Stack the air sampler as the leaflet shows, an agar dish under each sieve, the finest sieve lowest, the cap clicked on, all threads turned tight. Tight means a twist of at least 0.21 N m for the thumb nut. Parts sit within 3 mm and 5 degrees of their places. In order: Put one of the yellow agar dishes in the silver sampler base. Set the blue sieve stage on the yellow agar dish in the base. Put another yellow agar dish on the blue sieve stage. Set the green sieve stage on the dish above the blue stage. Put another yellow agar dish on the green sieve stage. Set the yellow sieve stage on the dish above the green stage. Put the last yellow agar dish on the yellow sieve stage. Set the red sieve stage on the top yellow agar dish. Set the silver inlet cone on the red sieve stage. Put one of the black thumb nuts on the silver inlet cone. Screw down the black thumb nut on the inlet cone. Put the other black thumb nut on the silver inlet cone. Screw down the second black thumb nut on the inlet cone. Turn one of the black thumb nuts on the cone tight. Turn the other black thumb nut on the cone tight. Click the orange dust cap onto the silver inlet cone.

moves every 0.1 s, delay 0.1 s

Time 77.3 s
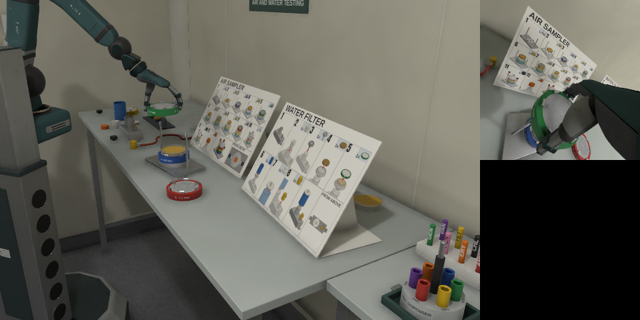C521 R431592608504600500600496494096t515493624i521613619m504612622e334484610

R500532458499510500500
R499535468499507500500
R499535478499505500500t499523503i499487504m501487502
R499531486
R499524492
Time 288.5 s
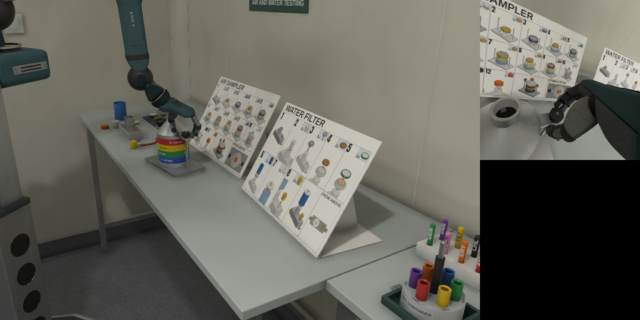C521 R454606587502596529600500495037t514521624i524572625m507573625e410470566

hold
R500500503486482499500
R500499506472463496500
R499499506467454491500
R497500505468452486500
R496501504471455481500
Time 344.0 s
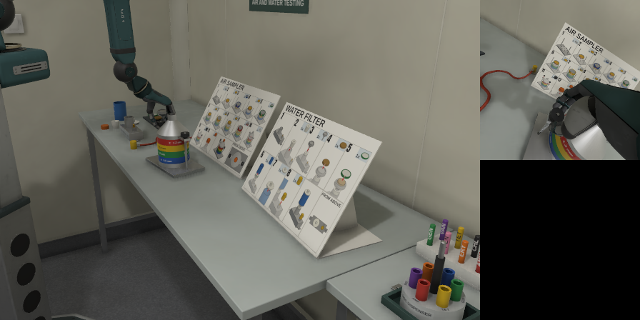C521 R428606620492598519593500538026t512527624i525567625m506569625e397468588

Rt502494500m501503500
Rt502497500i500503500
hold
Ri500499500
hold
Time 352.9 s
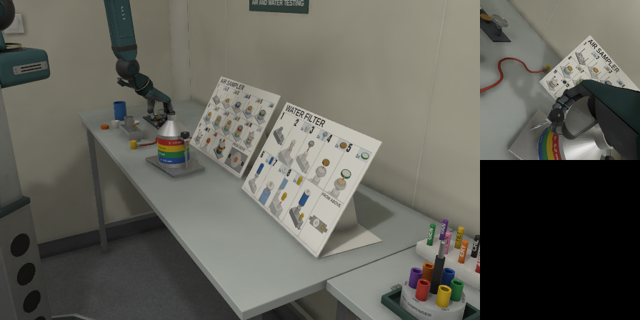C521 R428606620497600504582500557021t510529623i524564625m506565625e396467589

R501500497510516505500t511525491
R501500497509515505500
R500500498506509503500
Rt514525491m499484493
hold
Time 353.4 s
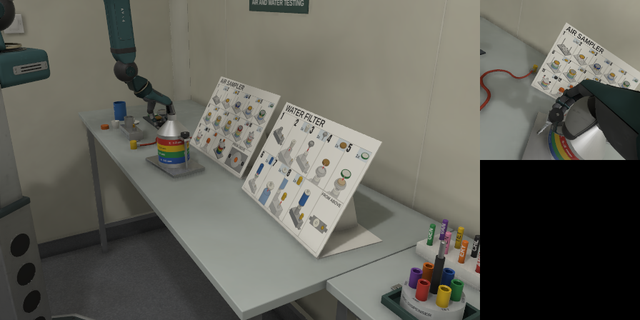C521 R428606620493598519592499538020t508530623i525564625m506566626e397468588

hold
Rt508513497i498493498m500491497
R501500499500501501500t499500500i500499500m500499500
Rt500498500i500502500m500502500
R500500499t501496500i500504500m500505500
Rt503493501i500507500m500507500
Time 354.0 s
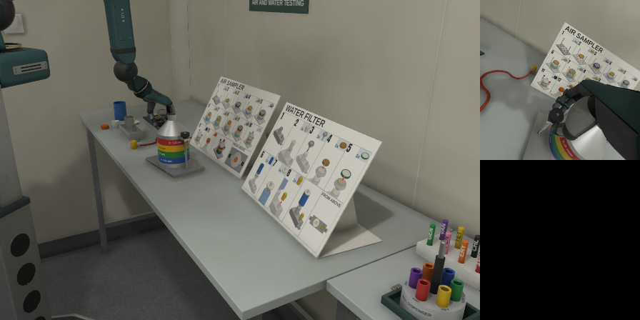C521 R428606620492598519593500538026t508527623i525567625m506569626e397468588

Rt505493501i499507500
Rt505496501i499504500m500502500
Ri499501500
Rt502500500i500499500
Rt502500500
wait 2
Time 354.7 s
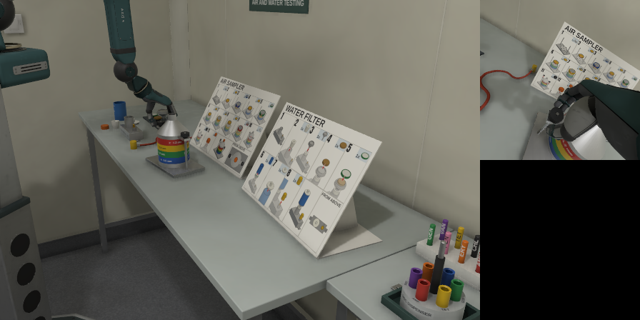C521 R428606620492598519593500538037t515521624i524572625m507573626e397468588

R500500501492488495500
R499500503484475491500
R498499504482469488500
R497500503483469486500
R496501502485469484500
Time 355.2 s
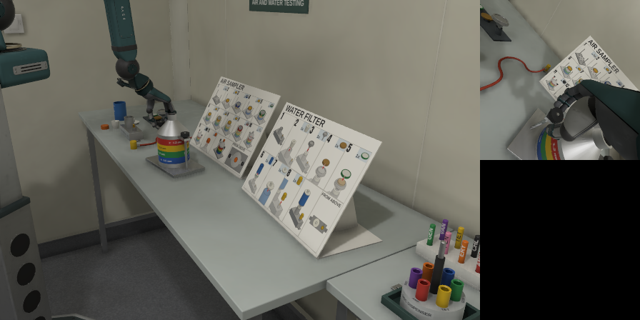C521 R428606620506600495570499571037t515521624i524572625m507573626e395467589

R496501502487472484500t500505500i500495500m500494500
R497500501492483490500
R499500501497494496500i500495500m500494500
R500500500t500504500i499500500m500494500
Rt500504500m500499499
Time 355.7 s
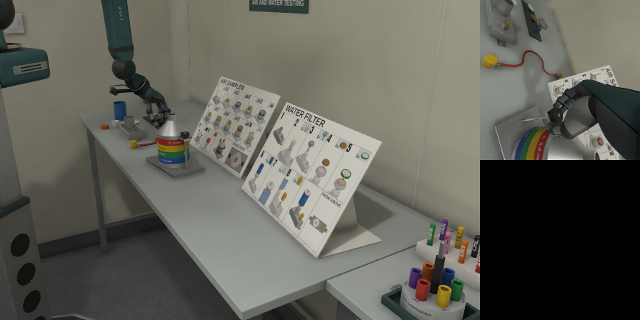C521 R428606620524596486548500588026t515527624i524569626m507567626e394467591

Rt500504500i500501500
Rt500508498i500493499m500493498
Rt501518494i499488497m499487496
Rt502519494i499488497m499486496
R500500500500500500500m499488495
R500500500500501501500t501517494m500490495
R500500499502506504500t501518494
R501500499505511507500t501519494m500490496
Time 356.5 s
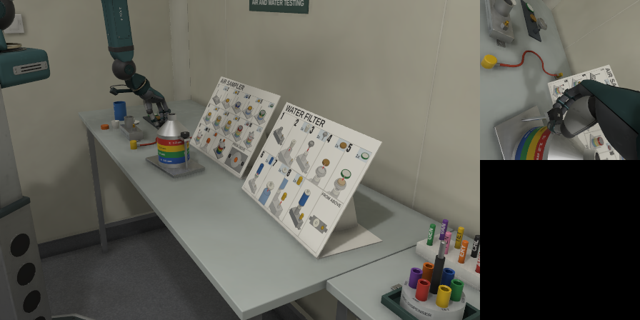C521 R428606620523596487550500587022t515529624i524566625m506565625e394467591

R502500499506514508500t502522493i498489497m500488496
R502499498507515509500t504524491i498488496m499486494
R502499498507516509500t505522492i498490497m499488495
R502500498507516508500t506524491i498489496m499486494
R502499497508516507500t508525490i498488496
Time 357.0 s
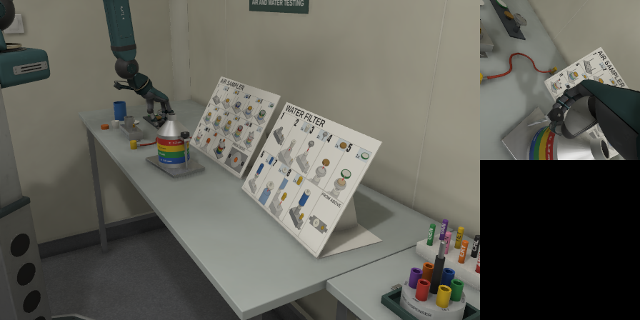C521 R428606620505600495571500571021t511529623i524565625m506565625e395467589

R502499497509516507500
R502499497509516507500t510525491
R502499497509516506500m499485494
R502500496510516505500
R501500496509515505500t511526491
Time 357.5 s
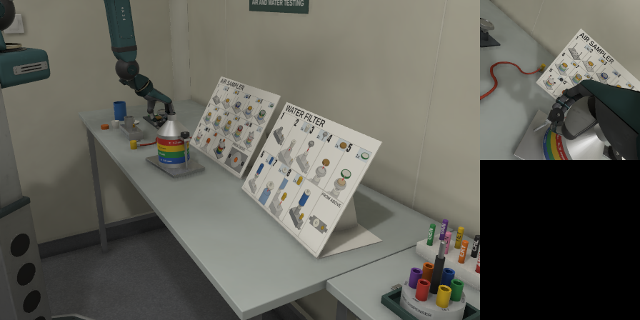C521 R428606620494599511588500548020t511529623i525564625m506565625e396468588

R501500497506509503500
R501500498502504501500
Rt513526491
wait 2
Rt514526490i497488496
R501500497
R502500496
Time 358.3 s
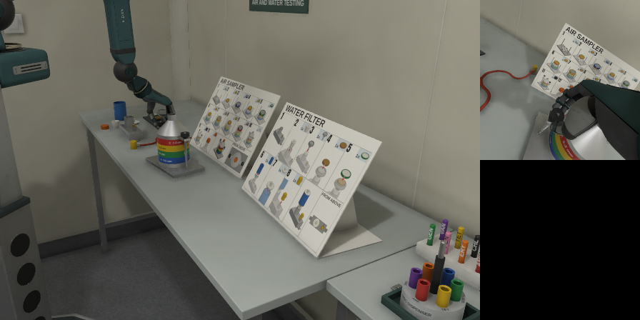C521 R428606620493598519592499539021t511530623i525564625m506566625e397468588

Rt515526490
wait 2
Rt508515496i498493498m500491497
Rt500502500i500499500m500499500
Rt499498500i500502500m500502500
Rt500496500i500503500m500504500
Rt501493500i499506500m500507500
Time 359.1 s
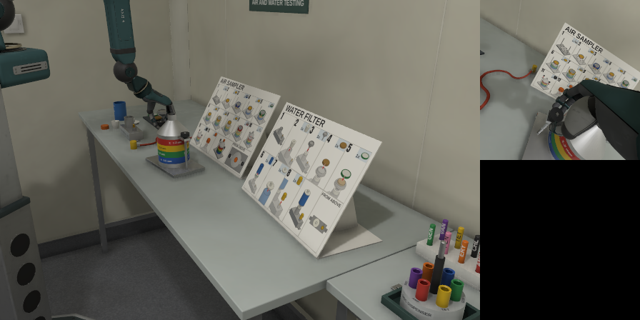C521 R428606619493598519593500538025t511527624i525567625m506568626e397468588

Rt502494500i499506500m500505500
Rt503496501i499504500m500502500
Ri499501500
hold
hold
hold
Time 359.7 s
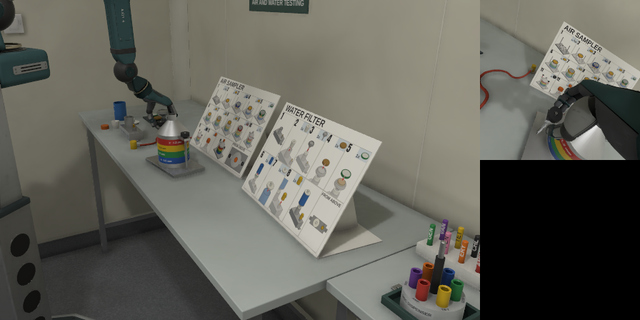C521 R428606619493598519593500537037t514521625i524573625m506573626e397468588

hold
R499500502
Rt501500500
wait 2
R499499502492488496500
R498499505484475491500
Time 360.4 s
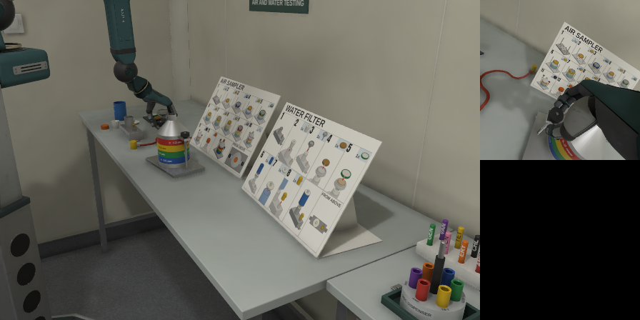C521 R428606619493598518592500539037t515521625i524573625m506573626e397468588

R497499506482469488500
R496500504483468486500
R496501502485469484500
R496501501487472484500t500506500i500495500m500494500
R497500501492483489500
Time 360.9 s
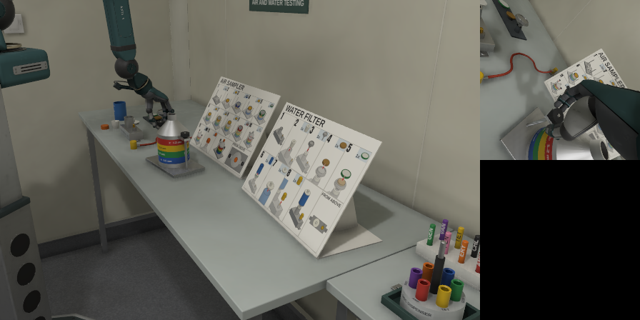C521 R428606620517598489557500582037t515521625i524573625m506573626e394467591

R499500501t500506500i500495500m500494500
Rt500505500i500495500m500494500
R500500500500500500500t500500499i500495500m500499500
Rt500502499i500499500m500498499
Rt501513497i499495498m500494497
Rt502523494i499491497m499489496
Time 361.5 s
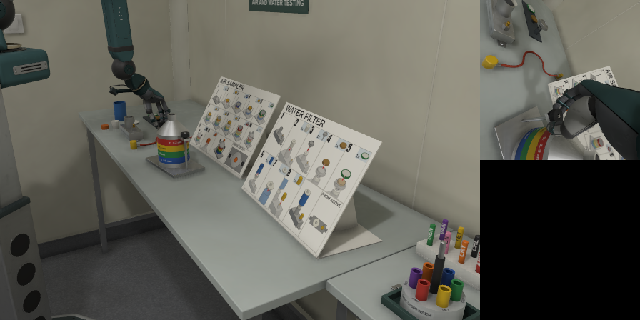C521 R427606620525596487548500588023t515528624i524566625m506566625e394467591

Rt502521494
Ri499491498m500489496
R501500500500501501500
R501500500502506504500
R502500500505512507500t502521493i498491497m499488495
R502500499506515509500
R502500499507515509500t503524492i498490497m499487495
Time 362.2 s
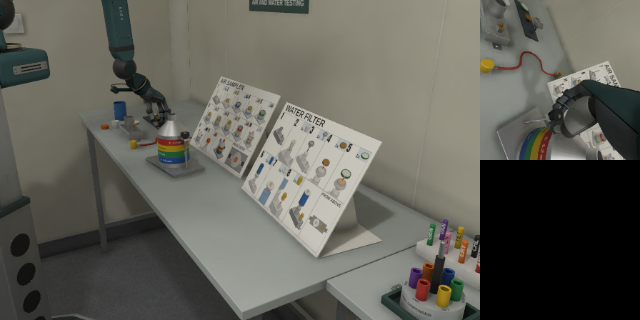C521 R427606620516598489558500582022t514528624i524564625m506566625e394467591

R503500498507516508500t505527490i498489496m499485494
R503499498507516508500t506528489i498489496
R502500497508516508500
R502500497509516507500
R502500497509516506500
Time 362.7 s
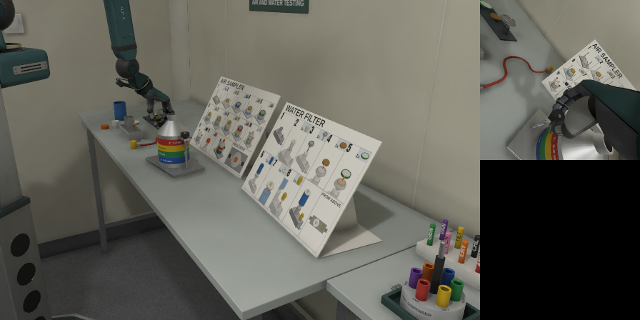C521 R427606621500600501578500562021t512529624i524563625m506567625e395467589

R502500497509516506500t509527490
R502500497509516506500
R502500497509515505500
R502500497506509503500
Rt513527490i497489496m500483493
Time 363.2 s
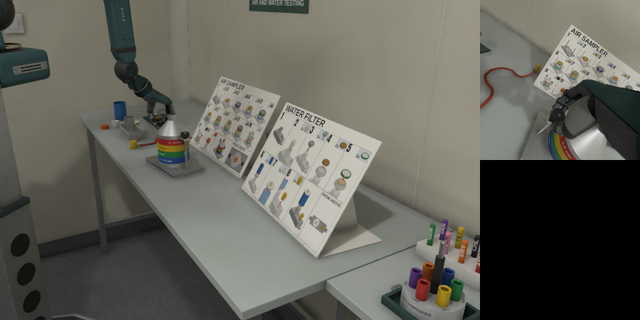C521 R427606620492598518592500539020t509530623i524563625m506567626e396468588

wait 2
Rt515527490
Rt512521493i498491497m499487495
Rt504507498i499497499m500495498
Rt499499500i500501500m500501500
R501500498t500497500i500503500m500503500
Rt500496500i500505500m500505500
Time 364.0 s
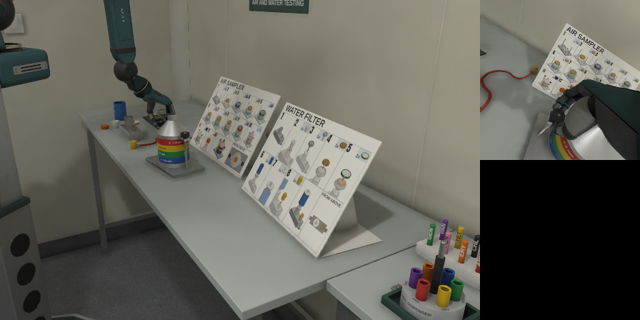C521 R428606620492598519592500539025t509527624i524566625m507569626e397468588

R501500499501501500500t504492500i499508500m500506499
Rt505494501i499508501m500503500
Ri500503501
Rt503500500m500499500
hold
hold
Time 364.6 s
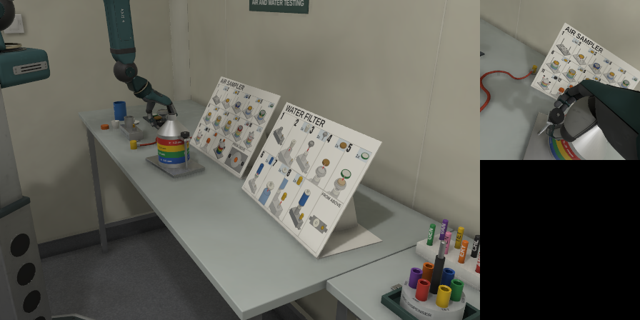C521 R428606620492598519593500538036t515521624i524573626m507573625e397468588

Rt501500500
R500491500
R500475499499499500500
R501461498497497499500t500498500i500501499m500501500
R503452497495493496500
R509453492493491494500t500497501i500503500m500503500
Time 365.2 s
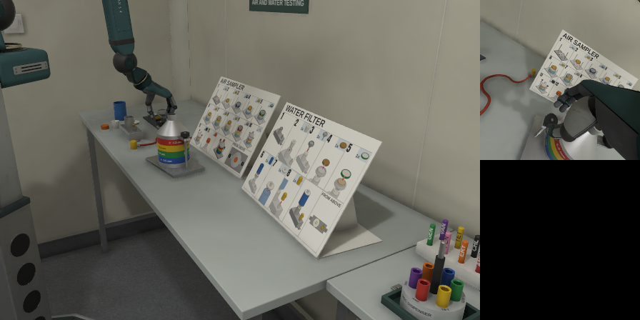C521 R428594619493598517591499541037t515521624i524573625m507573625e390455583

R517460483492492494500m500502500
R524476475491495495500t500497500i500503500m500503500
R529497468491496495500
R530513465491497495500t500498500i500502500m500503500
R529523464491497495500
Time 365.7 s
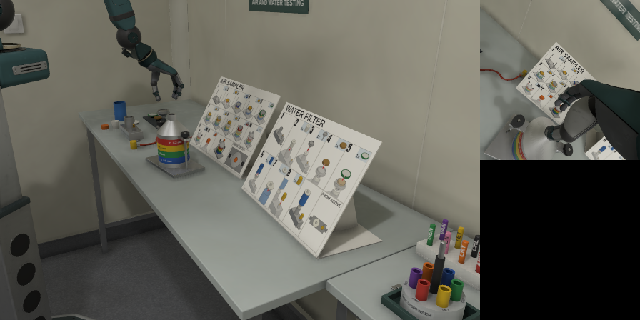C521 R439582607503600501586497551045t515517624i524577625m507577625e390448572

R525527464491496495500t500498500i500502500m500502500
R522528466491496495500t500498500
R518527470492496496500t500498500i500502500m500502500
R514526476493497497500
R509524483495497498500
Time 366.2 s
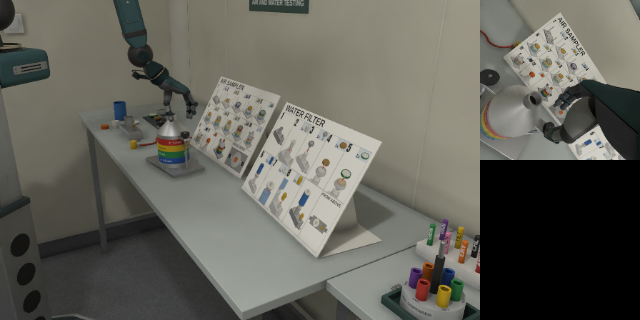C521 R451596590510598486582499557050t515514624i524579625m507580625e403460568

R504521490
R502516496
R501512498
R500507499
R500503500
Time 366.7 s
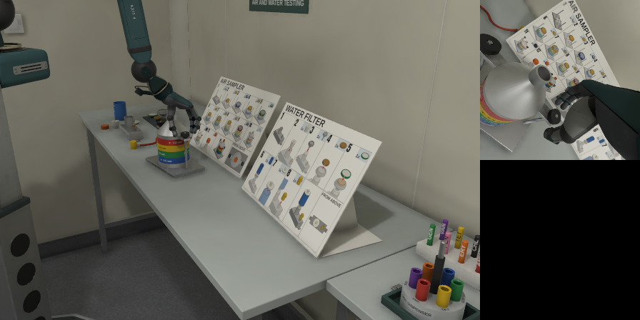C521 R453605586512598483581500559051t515514625i524580625m507580625e407467568

hold
R499500500500500500500
hold
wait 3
R501501500500499499500t500505500i500495500m500495500
R501502500499498499500t500506500
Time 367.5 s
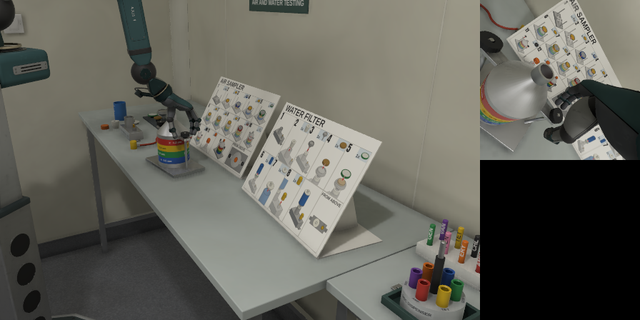C521 R453606586512598483581500559051t515514625i524579625m507580625e407468569

R500502500497495498500i500495500m500495500
R499501501495492496500t500504500i500495500m500495500
R499500500496494497500t500504500i500495500m500495500
Rt500504500i500495500m500495500
Rt500504500i500495500m500495500
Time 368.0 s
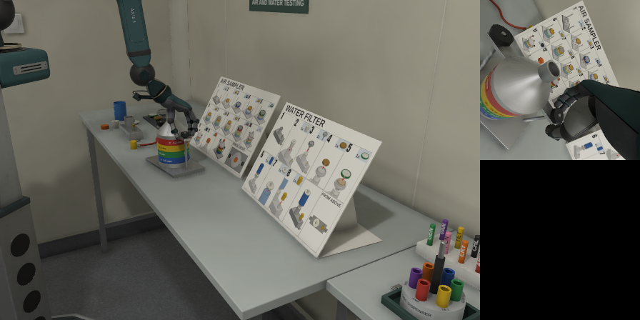C521 R453606586518596479575500566035t515522625i524571625m507572625e408468569

Rt500505500i500495500m500495500
Rt500505500i499500500m500495500
Rt500505500m500499500
Rt500505500
Rt500505498i500495499m500496498
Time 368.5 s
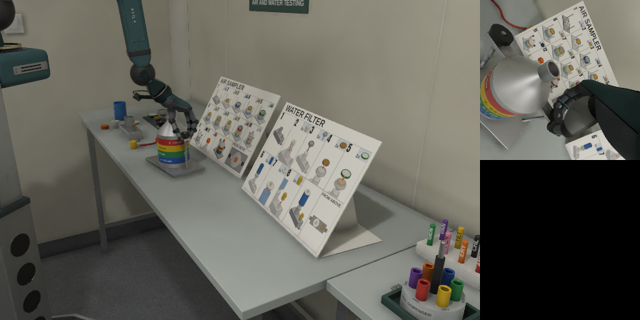C521 R453606586518596479575500566026t515527625i523569626m507568626e407468569

Rt501515495i499489497m499490496
Rt502524491i499485496m499485494
Rt503527490i498485496m499485495
Rt503520493i498489497m500489496
Rt503518494i498490497m500490496
R500500500501501500500
R500499500504506503500t503521493i499489497m499489496
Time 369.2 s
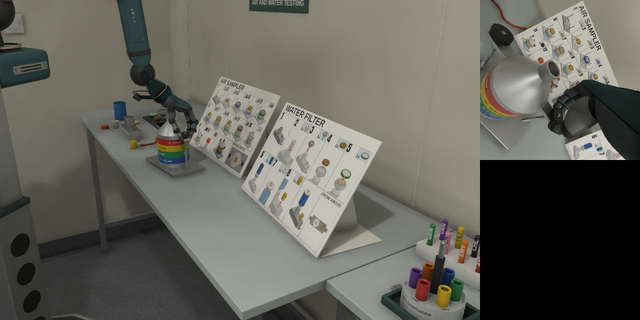C521 R453606586518596479575500566022t515529624i524566625m507566625e408468569

R501499499507511505500t503524492i498488497m499488496
R501499498508514506500t504527490i498487496m499487495
R501499498509515506500
R501499498510516506500t507527490m499486494
R501499497510516505500
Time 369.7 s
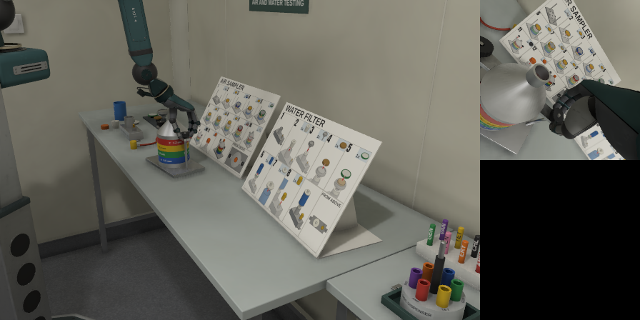C521 R453606587506599490588500548021t511529624i524565625m506566625e408468568

R501499497510516504500
R501499497510516504500
R501499497511516503500t511527490
R501499496511516503500
R501499496511516502500
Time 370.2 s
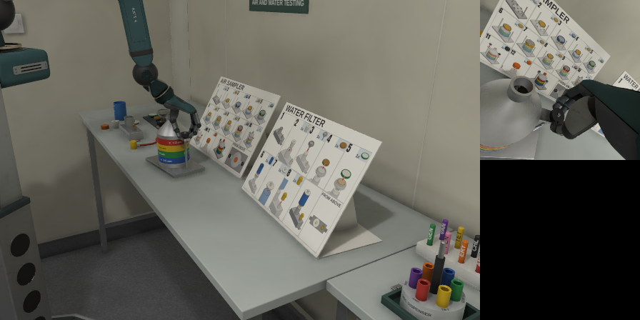C521 R453606587499600509598500521020t510530623i524564625m505566625e409468566

R500500496510515501500
R500500497507509501500t513527490
hold
hold
R501500498500501500500t515526490m500485494
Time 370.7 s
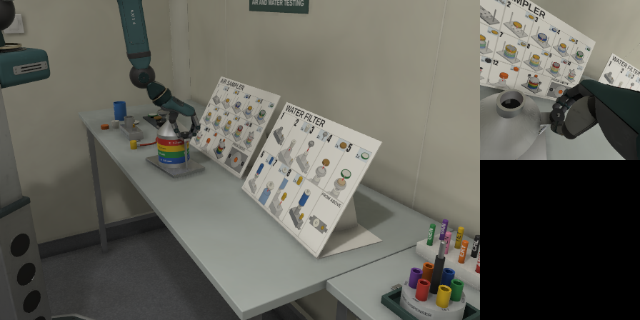C521 R453606586499598520600500505020t510530623i525564625m506566625e409469566

hold
R501500497
R501500496
Rt515527490i497488496
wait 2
Rt510517495i498492498m499491497
Rt501503500i500499500m500498500
Rt500498500i500502500m500502500
Rt500497500i500504500m500503500
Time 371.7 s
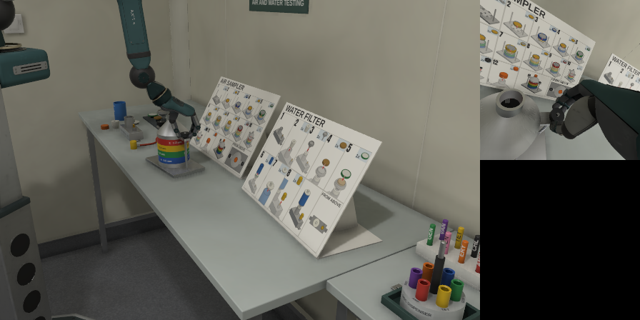C521 R454606586499598520600500505023t510528624i525565625m507567625e409469565

Rt501493500i499506500m500507500
Rt503492500i499507500m500505500
Rt503495500i499503500m500502500
Rt503499500
hold
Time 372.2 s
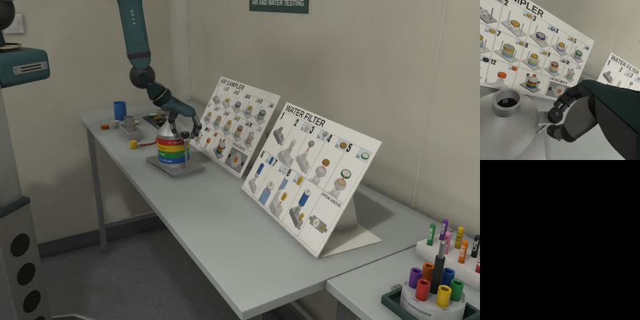C521 R454606585499598520600500504037t514521624i524572625m507573625e409469565

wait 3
R500500501
hold
R499500501
hold
hold
R500482502500499500500
R498465505499497499500
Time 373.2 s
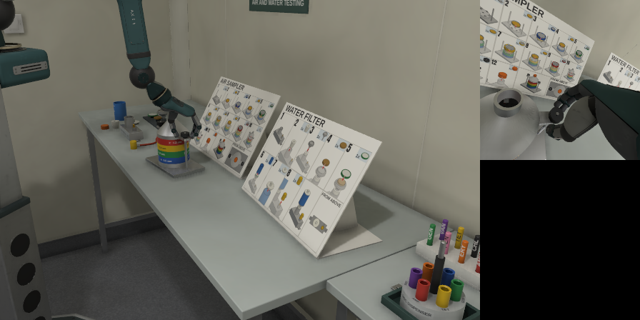C521 R453606586499598520600500504036t514521624i524572625m507573625e408467565

R490458514497492498500
R482461525496487497500
R476470534495484497500
R471479538495482497500
R468487539496482497500
